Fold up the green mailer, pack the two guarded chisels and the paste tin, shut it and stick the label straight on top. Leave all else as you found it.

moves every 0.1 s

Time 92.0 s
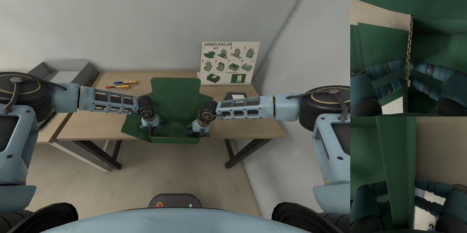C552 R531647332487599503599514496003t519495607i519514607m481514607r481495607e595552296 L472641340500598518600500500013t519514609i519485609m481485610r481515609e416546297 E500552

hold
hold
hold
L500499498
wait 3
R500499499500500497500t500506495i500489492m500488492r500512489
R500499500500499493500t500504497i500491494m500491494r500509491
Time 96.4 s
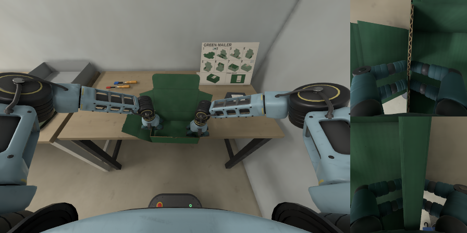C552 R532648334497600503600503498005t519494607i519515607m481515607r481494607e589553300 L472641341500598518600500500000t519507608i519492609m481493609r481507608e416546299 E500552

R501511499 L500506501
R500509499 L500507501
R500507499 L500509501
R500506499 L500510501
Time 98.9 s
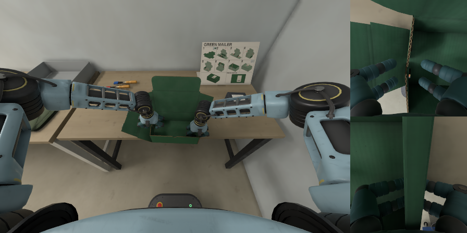C552 R532648333498600503600502497004t519494607i519514607m481514607r481494608e589552299 L471632339500598519600500500048t519532618i519468620m481468619r481531619e413543296 E500552

L476451493499501496500i500487514e468476477
L461458493498502493500t500506507i500494505
L446467493497503491500i500497502m500498502
L438474493497504489500
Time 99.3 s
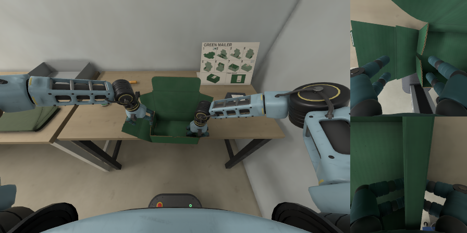C552 R532649333498600503600502497004t519494607i519514607m481514607r481494608e589553299 L459619337508598517600492498068t519543629i519458628m481457629r481543629e400537287 E500552

L434478493497504489500
L433480492498504488500
L432486492498504487500
L431494493499504485500
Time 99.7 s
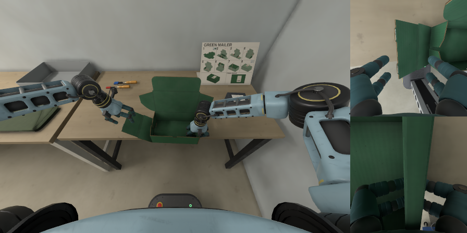C552 R532649333498600503600502497004t519494607i519514607m481514607r481494608e589553299 L441614335520597515598480494069t519543629i519457629m481457629r481543629e385541269 E500552

L431506493500504483500
L434518494501504481500
L446533494502503481500
L460546495502503483500
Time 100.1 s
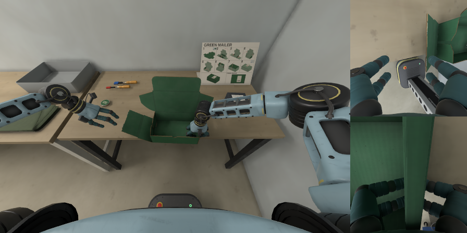C552 R532649333498600503600502497004t519494607i519514607m481514607r481494608e589553299 L419619333543589513590458490069t519543629i519457629m481457629r481543629e378549255 E500552

L479557495502502486500
L494560496502502490500
L501546497502501494500
L503527498
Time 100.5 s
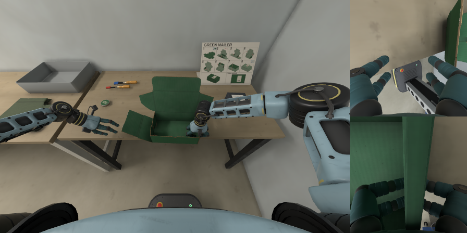C552 R532649333498600503600502497004t519494607i519514607m481514607r481494608e589553299 L416636332553583514584448487069t519543629i519457629m481457629r481543629e379553257 E500552

hold
hold
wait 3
L501499499
L501499498
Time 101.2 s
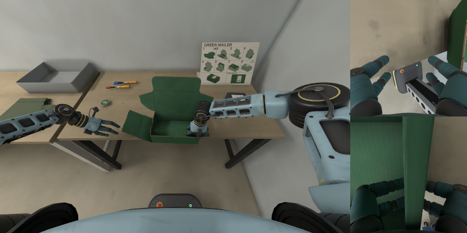C552 R532649333498600503600502497004t519494607i519514607m481514607r481494608e589553299 L416638332554583514584448487069t519543629i519457629m481457629r481543629e379554258 E500552

L502499498
hold
hold
hold
